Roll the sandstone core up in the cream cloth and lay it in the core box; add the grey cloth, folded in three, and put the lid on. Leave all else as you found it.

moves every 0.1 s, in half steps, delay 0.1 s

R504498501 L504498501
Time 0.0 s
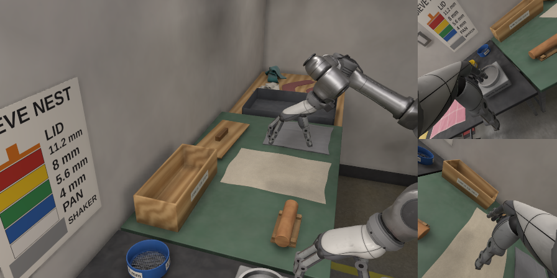C527 R567635504500600500405500533104t509490633i525612635m507613635r489613631e627595576 L560641371500600500595500467104t509510633i525388635m506387635r489387631e640646323

R502496500 L504494501
R502488500e498492498 L502488500e500488500
R503478503e498482500 L502478502e500478500
R503470503e498472500 L503470503e500470500
R503462503e498466498 L504462501e500464500
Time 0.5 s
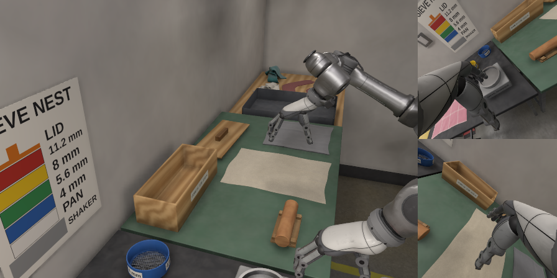C527 R567630504500600500405500533104t509490633i525612635m507613635r489613631e627591576 L560637371500600500595500467104t509510633i525388635m506387635r489387631e640642323

R502454500e498462498 L504454501e498458502
R502450500e499458496 L504448501e496452501
R504454501e498460498 L502452502e498456502
R504456501e498462498 L502456502e498458500
R502460500e498464498 L502460500e500460500
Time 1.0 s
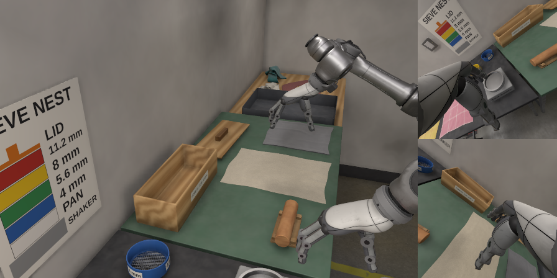C527 R567618504500600500405500533104t509490633i525612635m507613635r489613631e627579575 L560625371500600500595500467104t509510633i525388635m506387635r489387631e639630323

R502464500e498466498 L504462501e500464500
R504468501e496468499 L504466501e500468500
R503462503e496464499 L502462500e500462500
R503458503e498460500 L502456502e500456500
R503454503e498460498 L503454503e498456500
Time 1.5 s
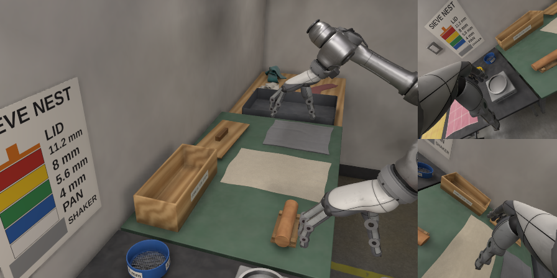C527 R567608504500600500405500533104t509490633i525612635m507613635r489613631e627569575 L560614371500600500595500467104t509510633i525388635m506387635r489387631e639620323

R504458501e497462497 L504458501e500460500
R502458500e497460497 L504456501e500458500
R502456500e498458498 L504454501e500456500
R504458501e498460498 L503458503e500458500
R503458503e498462498 L503458503e500458500
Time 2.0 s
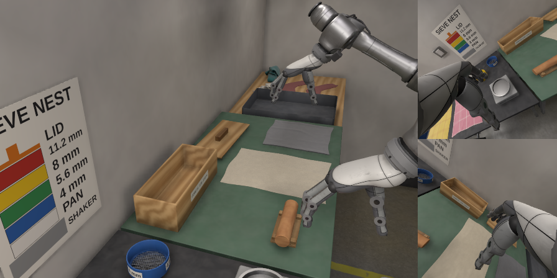C527 R567596504500600500405500533104t509490633i525612635m507613635r489613631e627557575 L560603371500600500595500467104t509510633i525388635m506387635r489387631e639608323

R503460503e497464497 L502460500e500460500
R504458501e497462497 L502458500e498458500
R502458500e497462497 L504458501e498458500
R502458500e497462497 L503456503e498458500
R504458501e498462498 L503458503e500458500
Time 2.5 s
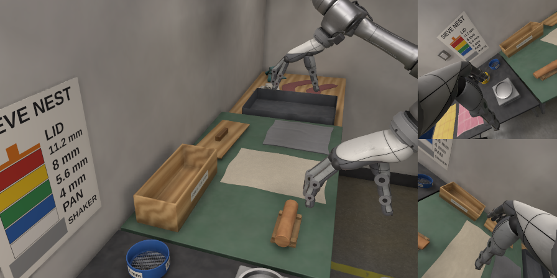C527 R567585504500600500405500533104t509490633i525612635m507613635r489613631e627546575 L560592371500600500595500467104t509510633i525388635m506387635r489387631e639597323

R503460503e498464498 L504460501e500460500
R503464503e498466500 L504462501e500464500
R504462501e496464499 L502462500e498462500
R504466501e496464499 L502464502e500462500
R504474501e496470499 L503472503e502470500
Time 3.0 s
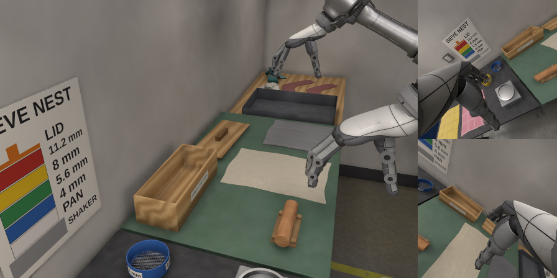C527 R567575504500600500405500533104t509490633i525612635m507613635r489613631e627536575 L560582371500600500595500467104t509510633i525388635m506387635r489387631e639587323

R503484503e496484499 L506482501e502482500
L504492501
hold
hold
hold
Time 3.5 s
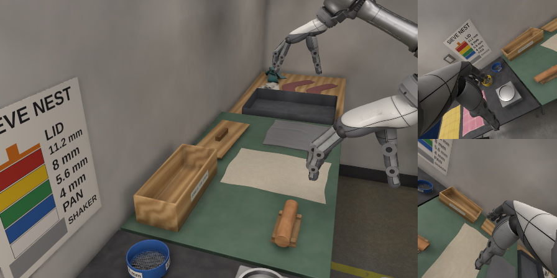C527 R567574504500600500405500533104t509490633i525612635m507613635r489613631e626534576 L560580371500600500595500467104t509510633i525388635m506387635r489387631e640585323

R504496501
E490502
E465508
E431516
E402522
E389525
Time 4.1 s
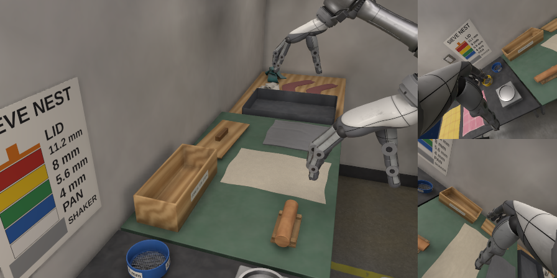C527 R567574504500600500405500533104t509490633i525612635m507613635r489613631e626534576 L560580371500600500595500467104t509510633i525388635m506387635r489387631e640585323

E395524
E419518
hold
hold
hold
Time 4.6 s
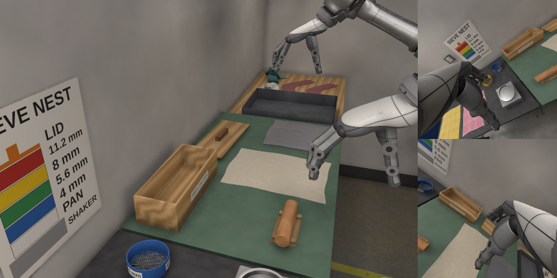C527 R567573504500600500405500533104t509490633i525612635m507613635r489613631e626534576 L560580371500600500595500467104t509510633i525388635m506387635r489387631e640585323

hold
hold
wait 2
B499498498
B496490491
B493481483
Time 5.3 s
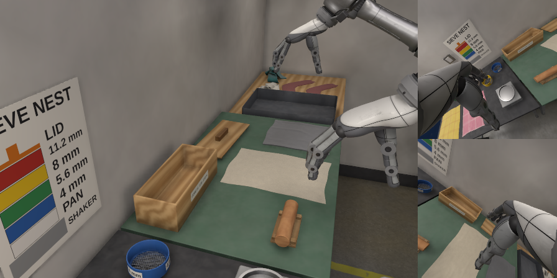C527 R568574506501600501406500534104t509490633i525612635m507613635r489613631e629533578 L559581373501600501594500466104t509510633i525388635m506387635r489387631e639585325

B493480482
B496488489
hold
hold
hold
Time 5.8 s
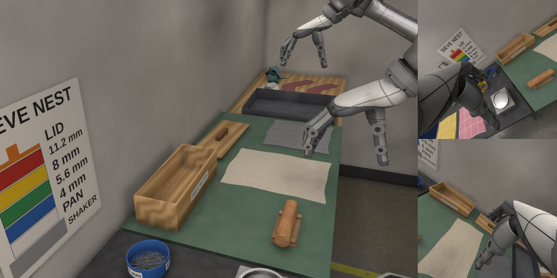C527 R574574517500600500407500537104t509490633i525612635m507613635r489613631e636534585 L561580384500600500593500463104t509510633i525388635m506387635r489387631e638585332

hold
hold
hold
hold
hold
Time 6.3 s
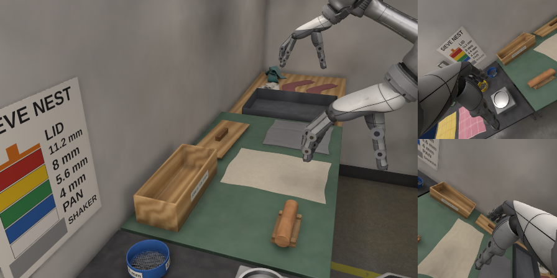C527 R575573517500600500407500537104t509490633i525612635m507613635r489613631e637534585 L561579384500600500593500463104t509510633i525388635m506387635r489387631e638585332

hold
hold
L505498504
L501502511500498500500
L491510514e492504502
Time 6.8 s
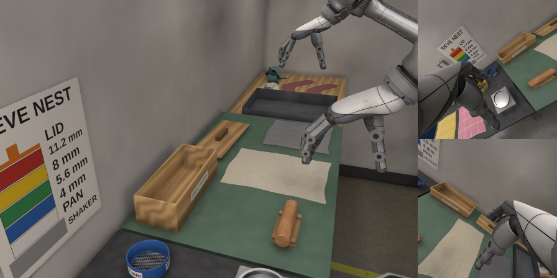C527 R574573516500600500407500537104t509490633i525612635m507613635r489613631e637533585 L560580384500600500593500464104t509510633i525388635m506387635r489387631e638585332

L483522516501496497500e483508507
L477530521503494496500e480512508
L475536529502494499500e480514508
L471546535502492499500e476518510
L469550544504492498500e468516517
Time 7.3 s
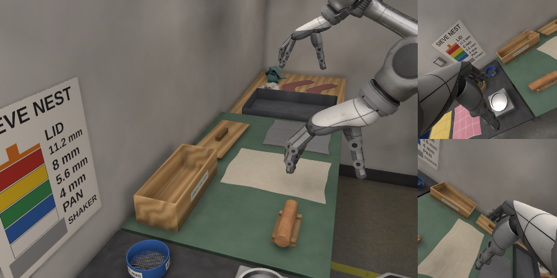C527 R574574516500600500407500537104t509490633i525612635m507613635r489613631e637534585 L553590390503600502595497469104t509510633i525388635m506387635r489387631e632588334

L466554552504492498500e463518519
L467560558502494499500e463518519
L468564564500494500500e461518520
L472564571e458518524
L477566577501496502500
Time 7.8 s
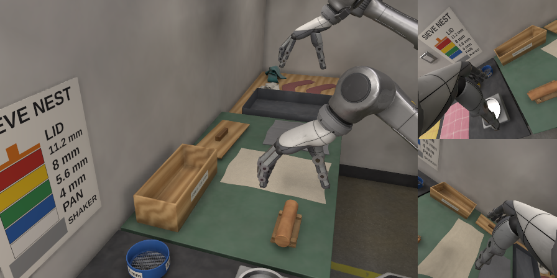C527 R574573516500600500407500537104t509490633i525612635m507613635r489613631e637533585 L543607406506600502597495474104t509510633i525388635m506387635r489387631e622591340

L481566580e453516531
L487566583e457514529
L493564585500502504500e456512532
L498560582500504504500e458506531
L505556579500506504500e461502529
